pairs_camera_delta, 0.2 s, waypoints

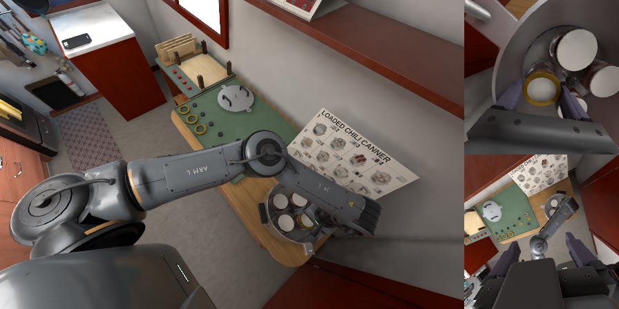R 220 -92 97, 5 28 96, 41 87 -27, 94. L 310 268 633, -1 46 89, -59 -72 37, 71. Base. Head 47 63. Camera 791, 0 -46 -89

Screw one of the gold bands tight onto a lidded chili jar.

R: position x=-1 y=+0 z=+1 rotation rx=+0.0 ry=-0.3 rz=-0.5 | L: position x=+0 y=+1 z=+2 rotation rx=+0.0 ry=+2.7 rz=+4.2 grip=-9 | base forward=+0 left=+0 turn_left=+0.0 | head pan=-0.6 tilt=+0.0
